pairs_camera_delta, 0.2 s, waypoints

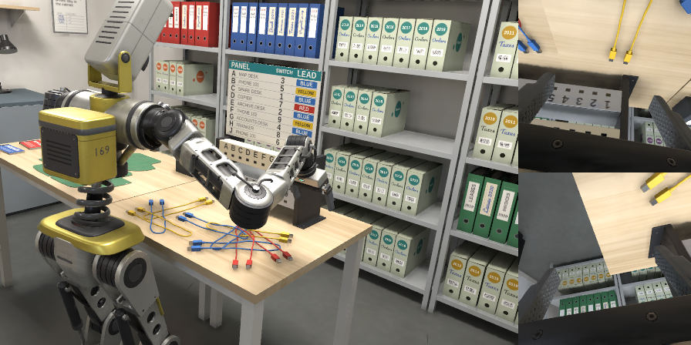R 161 83 1323, 27 73 63, -76 -24 60, 110. L -256 -41 1582, 33 73 60, -66 -27 70, 110. Base. Camera 647, 7 -95 -30

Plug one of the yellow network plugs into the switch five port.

R: position x=+0 y=-1 z=+0 | L: position x=-8 y=+2 z=+1 rotation rx=-1.2 ry=-3.2 rz=-0.3
